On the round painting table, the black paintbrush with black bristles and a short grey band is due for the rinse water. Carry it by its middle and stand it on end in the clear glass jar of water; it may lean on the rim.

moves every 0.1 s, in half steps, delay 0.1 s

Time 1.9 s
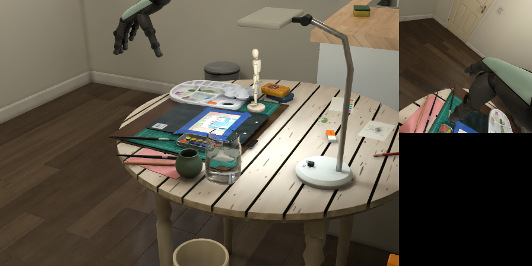C526 R458585543501600496410503544096t515488623i526605624m505606625r484606622l460602603e443497576

hold
Rm500498500
Rm500481499r501490501l500498501
Rm500456485r504458494l505476507
Rm500445462r505437467l511447495
Ri500499500m500458456r504449447l512439467
Rm500482468r501477457l507461453
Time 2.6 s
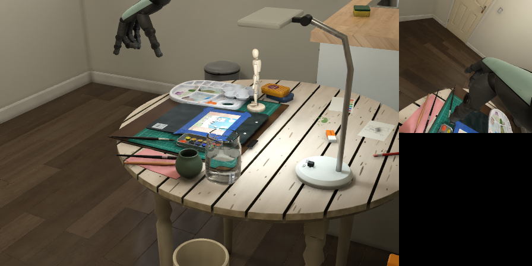C526 R458585543501600496410503544076t515488623i526605624m505553600r489551603l469561606e443497576

Rr500496479l502489465
Ri500501500m500499494r500499493l499502485
Rm500500496r500500495l500501494
R500504500
R500512500e500512500
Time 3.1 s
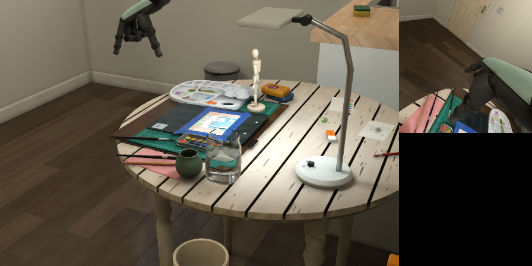C526 R458585543501600496410503544072t515488623i526605624m505544575r489540568l473538561e443497576

R500524500r500500499e501524498
R500534500e501534498
R500544500e499546502
R500554500e496558507
R500548500e498552506
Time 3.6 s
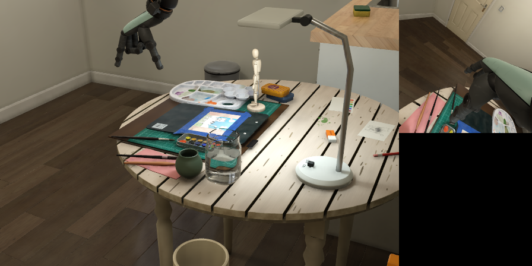C526 R458595543501600496410503544072t515488623i526605625m505544575r489540566l473537560e443505577

R500538500e500538500
R501536498e501536498
R500540500e500540500
R500540500e500542500
R500538500e501536498
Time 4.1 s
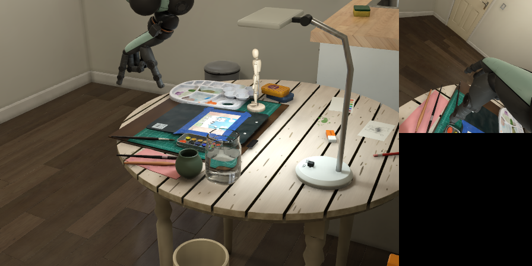C526 R458606543501600496410503544072t515488623i526605625m505544575r489540566l473537560e443518577

R500540500e500540500
R500538500e500538500
R500536500e500536500
R500536500e501536498
R500540500e500540500
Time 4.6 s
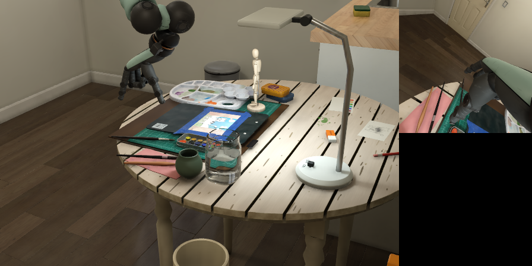C526 R458617543501600496410503544072t515488623i526605625m505544575r489540566l473537560e443528577

R500540500e500540500
R500538500e500538500
R500532500e501530496
R500522500e504518493
R501510498e502508494
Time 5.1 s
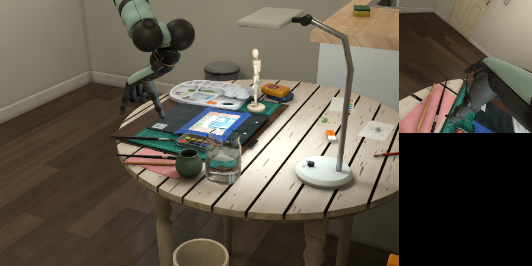C526 R458627544501600496410503544072t515488623i526605625m505544575r489540566l473537560e443538577

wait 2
R499502502
hold
Rt500501500i500499500
R503506497498504496500t500504501i500496501
R505510494497510492500t500507501i499493501
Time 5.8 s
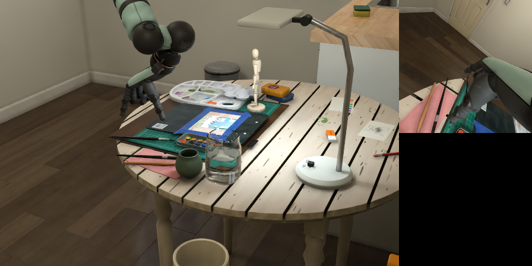C526 R458628543501600496410503544071t515488623i526605625m505544575r489540566l473537560e444539576

R506516490493516489500t500510501i499491501
R511520483490520484500t500511500i499489500
R517526480487526478500t500511497i499489496
R518526476484532476500t500511492i499490492
R519528474481538473500t500510488i499490488
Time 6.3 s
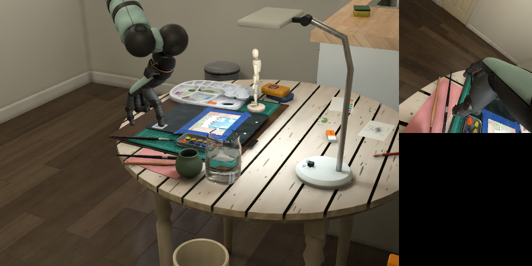C526 R461632539513598487420518557049t515503624i524589625m505544575r489540566l473537560e439545578

R521526473478544473500t500510487i499491488
R521522476478550473500t500510491i499491491
R518518479478552473500t500510496i499491496
R513514485481554476500t500510499i499490499
R511510491485556477500t500510500i499489500
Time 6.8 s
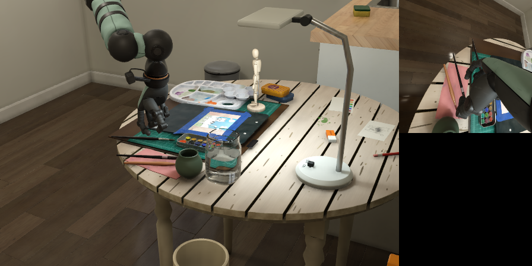C526 R467638531524588459459547578025t515519609i523574610m505544575r489540566l473537560e430560586

R509506492487558478500t500509500i499495500
R503506497490558478500i499495500
R502506501491556479500t500501500i500499500
R502502501494558479500t500498498i499493497m500500498r500500499l500500499
R502500504497558479500t500495500i500498500m500499500r500501500l500501500
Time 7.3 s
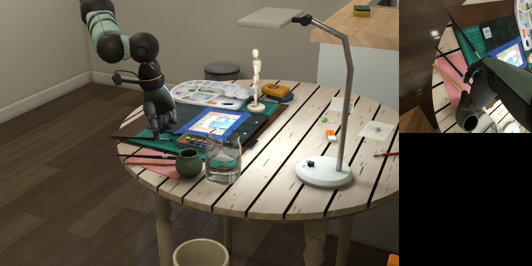C526 R468640529512579439514559579008t515531609i522563610m505544575r489540566l473537560e424572598

R499500504498558480500t500499500r500501500
R499500504500558482500i500501501m500500501r500500501
R499500504503558481500t501509497i500493497m500500498r500500498l500500498
R498498506504556480500t500503500i500501500m500501500r500499500l500499500
R498498506505556478500t500502500i500502501
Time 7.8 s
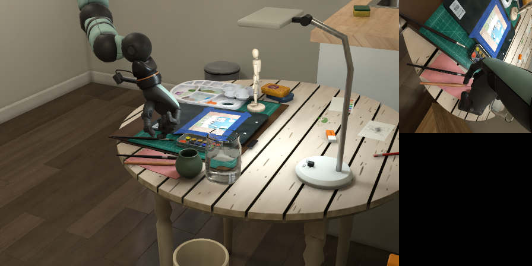C526 R468640530489579439569550553003t516532607i522557608m505543573r489540565l473538559e419581610

R498498506505556478500m500500501r500500501
R499498504505556478500
R499498507507556477500
R499498507507556477500
R498498506508556478500
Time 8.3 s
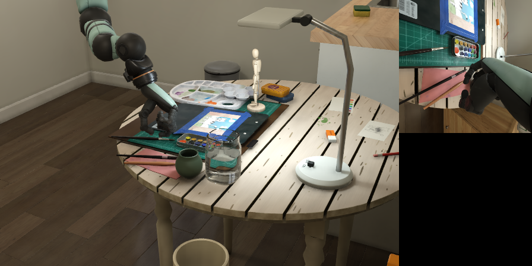C526 R467639532478585452594532514005t516532608i522561610m505544574r489540566l473537560e417584618

R499498504509556477500
R499498504508556475500
R498498506509554474500
R498500506511554475500
R496498502511554475500
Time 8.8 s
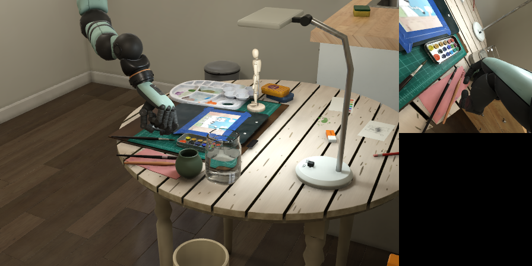C526 R466639535479594473593510464005t516532608i522561610m505544574r489540566l473537560e415587627

R496500505509554474500
R493502505509554474500
R493504505509554474500
R495502503509554474500
R492506506511552472500
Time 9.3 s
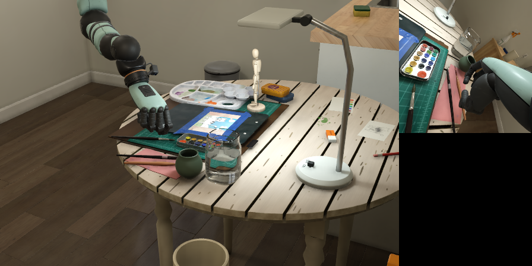C526 R465640536495599491563496422005t516532608i522561610m505544574r489540566l473537560e413589635

R490508505511552472500
R489508507509554474500
R488510508508554472500
R484516510508554472500
R482520511509554474500
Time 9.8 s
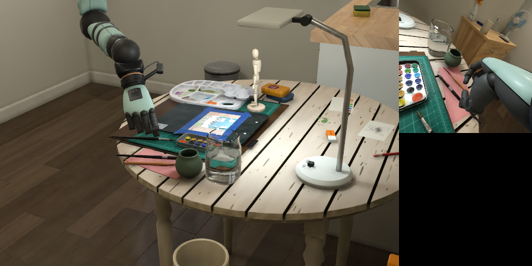C526 R463642538522598497509495401005t516532608i522561610m505544574r489540566l473537560e411590642

R482522511508552475500
R480526512507550477500
R481530510504542480500
R488530505503532484500
R490526502502520491500
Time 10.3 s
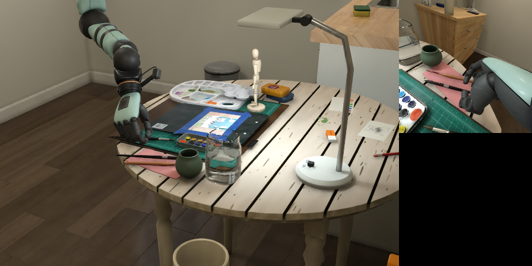C526 R459648541539591489467503406005t516532608i522561610m505544574r489540566l473537560e410591646

R496520499501510496500
R498514496
R500512494
hold
R498502499
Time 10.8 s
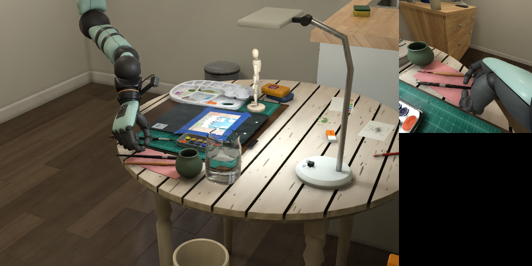C526 R458653540542590486457506410005t516532608i522561610m505544574r489540566l473537560e410591645

hold
hold
hold
R501502498
R503506497
R502510494
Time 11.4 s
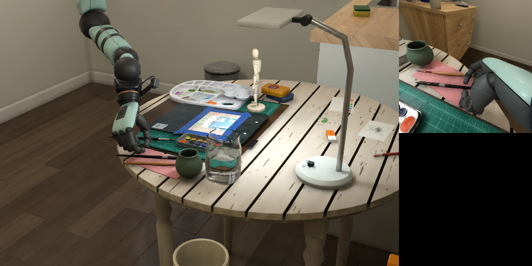C526 R458654540542590486458506410005t516532608i522561610m505544574r489540566l473537560e411591645

R501510496500500503500
R501508496
R500508497
R498510496
R498510496
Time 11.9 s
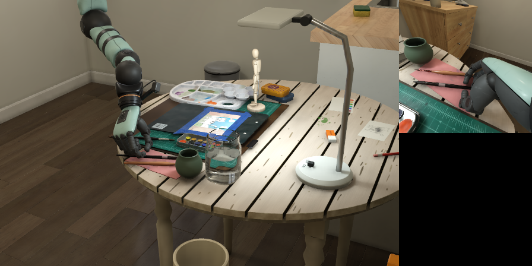C526 R458657539541590486457506410005t516532608i522561610m505544574r489540566l473537560e412590643

R500508494
R500508494
R500508494
R498508496
R498510496
